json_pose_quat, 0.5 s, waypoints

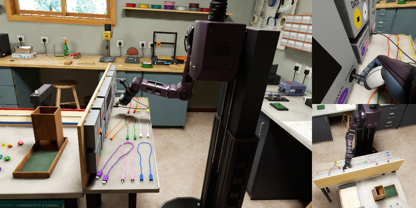R 459 -361 78, 63 27 -73, 0 -94 -34, 1, tips 17 29 104, 13 49 105, 6 38 52, -8 36 47, -18 35 43. Base. Camera 357 909 611, -10 -92 -38, -100 8 6
{"arm": {"position": [0.459, -0.361, 0.078], "rotation": [0.164, -0.928, 0.057, -0.329], "gripper": 0.001, "thumb": [0.017, 0.029, 0.104], "index": [0.013, 0.049, 0.105], "middle": [0.006, 0.038, 0.052], "ring": [-0.008, 0.036, 0.047], "little": [-0.018, 0.035, 0.043]}, "base": [0.000, 0.000, 0.000]}

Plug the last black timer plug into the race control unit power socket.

{"arm": {"position": [0.461, -0.361, 0.078], "rotation": [0.163, -0.928, 0.059, -0.330], "gripper": 0.000, "thumb": [0.019, 0.051, 0.095], "index": [0.018, 0.026, 0.095], "little": [-0.018, 0.034, 0.044]}}
